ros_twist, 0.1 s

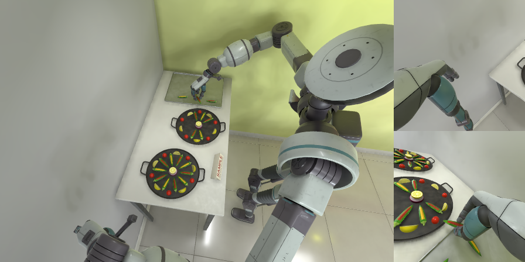R 662 -309 938, -7 11 -99, 76 66 2, 3, tips 21 41 154, 24 75 155, 9 54 87. L 638 659 1150, 0 0 -100, -100 0 0, 119, tips 21 13 152, 30 -130 154, 6 -130 154. Base. Camera 333 611 1925, 19 -54 -82, -93 -37 3

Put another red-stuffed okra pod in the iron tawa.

right_twist: {linear: {x: 0.005, y: 0.130, z: -0.004}, angular: {x: 0.02, y: 0.02, z: 0.66}}
right_gripper: {position: 0.000}
right_thumb: {thumb_x: 0.000, thumb_y: 0.000, thumb_z: 0.000}
right_index: {index_x: 0.000, index_y: 0.000, index_z: 0.000}
right_middle: {middle_x: 0.000, middle_y: 0.000, middle_z: 0.000}
left_twist: {linear: {x: 0.000, y: 0.000, z: 0.000}, angular: {x: 0.00, y: 0.00, z: 0.00}}
left_gripper: {position: 0.119}
left_thumb: {thumb_x: 0.000, thumb_y: 0.000, thumb_z: 0.000}
left_index: {index_x: 0.000, index_y: 0.000, index_z: 0.000}
left_middle: {middle_x: 0.000, middle_y: 0.000, middle_z: 0.000}
cmd_vel: {linear: {x: 0.000, y: 0.000}, angular: {z: 0.00}}
